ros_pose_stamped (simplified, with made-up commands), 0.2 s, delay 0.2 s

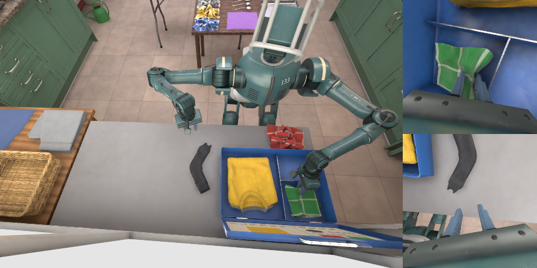R 301 -361 961, 0 0 -100, 33 -94 0, 36. L 533 173 816, 41 -1 -91, -91 -1 -41, 22. Base. Camera 718 -246 1725, -46 -7 -89, -6 100 -5
right_pose: {position: {x: 0.3010, y: -0.3613, z: 0.9606}, orientation: {x: 0.986, y: 0.170, z: 0.000, w: 0.002}}
right_gripper: {position: 0.0356}
left_pose: {position: {x: 0.5333, y: 0.1728, z: 0.8158}, orientation: {x: -0.695, y: 0.688, z: -0.152, w: 0.145}}
left_gripper: {position: 0.0224}
base: {forward: 0.0000, left: 0.0000, turn_left: 0.000}

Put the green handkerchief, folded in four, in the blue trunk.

right_pose: {position: {x: 0.3013, y: -0.3612, z: 0.9604}, orientation: {x: 0.986, y: 0.170, z: 0.000, w: 0.002}}
left_pose: {position: {x: 0.5262, y: 0.1727, z: 0.8221}, orientation: {x: -0.703, y: 0.696, z: -0.105, w: 0.102}}
